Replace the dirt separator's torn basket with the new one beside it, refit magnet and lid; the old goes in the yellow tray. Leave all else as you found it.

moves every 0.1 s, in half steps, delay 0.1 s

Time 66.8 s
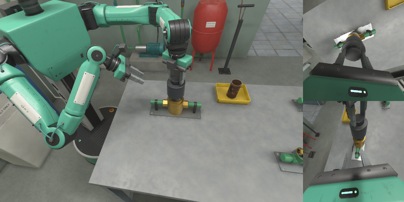C548 R480614384573568509512500401042e390637332 L518616380500600500576500435047e501578469

L496530500
L497522499
L497518499
L496510500
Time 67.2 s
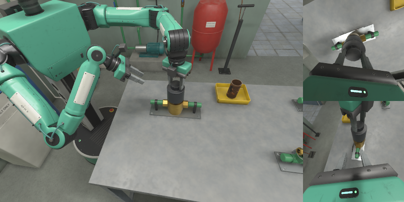C548 R480614384573568509512500401042e390637332 L518624379500600500579500438047e501582469

R497500499
hold
hold
L495510498500530500500
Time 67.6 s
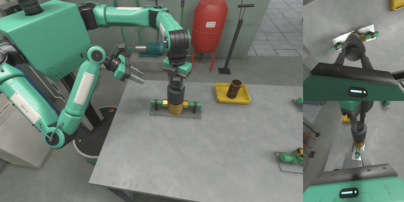C548 R480614385573568509512500401042e390638332 L518624380500600500579500438046e501582469

L495510498500562500500
L495510498500574500500
L496510500500576500500
L496510500500576500500
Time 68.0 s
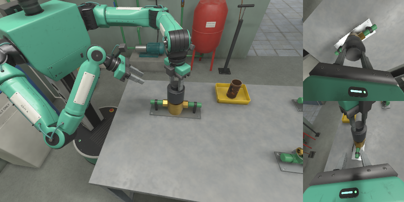C548 R480614385573568509512500401042e390638332 L518624380500600500553500415046e501581469

L496510500500580500500
L495510498500590500500
L495508498500602500500
L495508498502610499500
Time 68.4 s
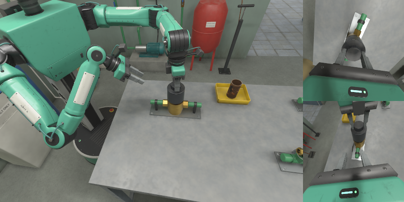C548 R480614385573568509512500401042e390638332 L518624380500600500496500400046e501581470

L495508498502610499500
L496508500502608499500
L496506500502610499500
L496506500502610499500
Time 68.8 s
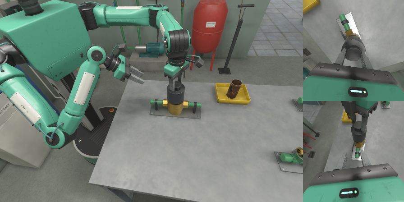C548 R480614385573568509512500401042e390638332 L518624379500600499425499434046e501580470

L496506500502610499500
L496504500502610499500
L496504500502610499500
L496504500502610499500
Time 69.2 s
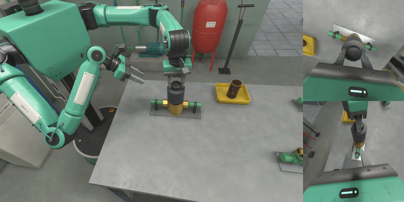C548 R480614385573568509512500401042e390638332 L518624379500600499400500509046e501580470

L496504500502608499500
L496502500502608499500
L496502500502610499500
L496502500502610499500
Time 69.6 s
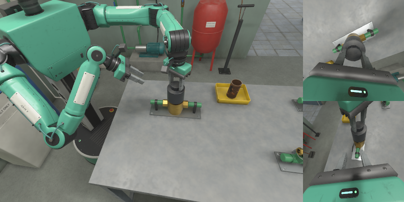C548 R480614384573568509512500401042e390638332 L518624379499600499437500578046e501579470

L496500500501608497500
L496500500501610497500
L496500500502612499500
L496498500502608499500
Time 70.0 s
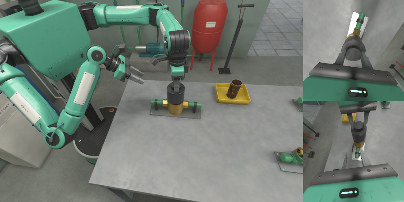C548 R480614384573568509512500401042e390638332 L518624379500600499513501599046e501579470

L496498500502608499500
L496498500502608499500
L496498500502602499500
L496496500502564499500
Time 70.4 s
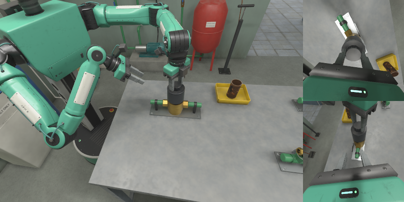C548 R480614384573568509512500401042e390638332 L518624380500600499580501559046e501578470

L496496500502524499500
hold
hold
L496498500502498499512
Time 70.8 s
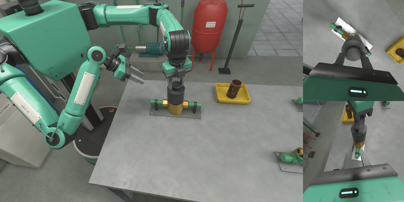C548 R480614385573568509512500401042e390638332 L518624380499600499594501534046e501578470

hold
hold
hold
L497498499499492498500
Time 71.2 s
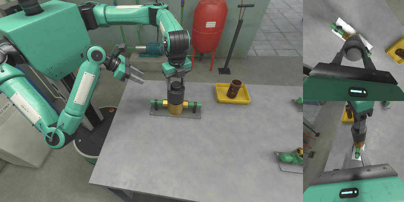C548 R480614385573568509512500401042e390637332 L517624379500600500594500534058e501578470

L498498501499454498500
L498498501500414500500
L498498501500392500500
L497498499500388500500e499498494
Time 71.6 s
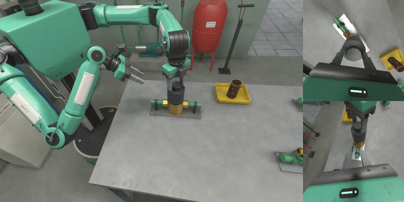C548 R480614384573568509512500401042e390638332 L518624380500600500578500563058e501578470

L496498502499388498500
L496496502499390498500
L498496501497390499500
L498498501498388501500
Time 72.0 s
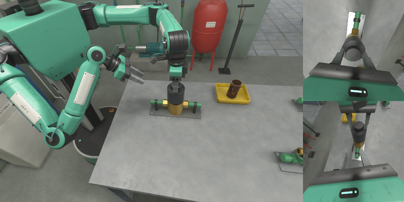C548 R480614384573568509512500401042e390638332 L518624380500600500506500600058e501578470

L498500501500388500500
L497498499500388500500
L496498500499388498500
L496498500499390498500
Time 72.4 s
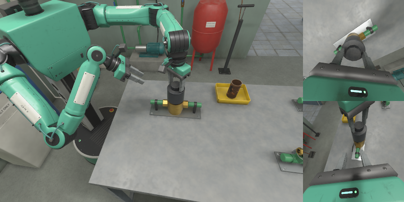C548 R480614384573568509512500401042e390638332 L518624380500600500430500571058e501579470

L497498499500388500500
L497498499500388500500
L496498502499388498500
L496498502499388498500
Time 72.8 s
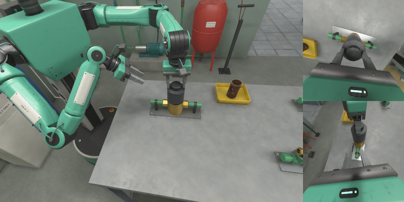C548 R480614384573568509512500401042e390638332 L518624379500600500400500497058e501580470

L498496501499388498500
L497496499500388500500e499496494
L497498499500390500500
L497498499499390498500
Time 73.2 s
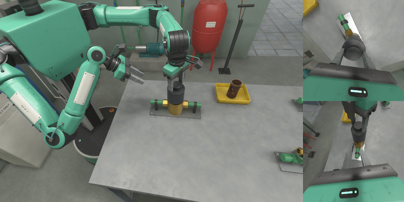C548 R480614385573568509512500401042e390638332 L518624380500600500435500424058e501580470

L497498499499390498500
L496498502499388498500
L496498502500390500500
L498498501500388500500
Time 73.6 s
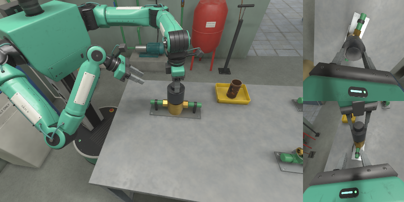C548 R480614384573568509512500401042e390638332 L518624380500600500513500401058e501580470

L497498499499388498500
L497498499499388498500
L497498499498388501500
L497498499498398501500
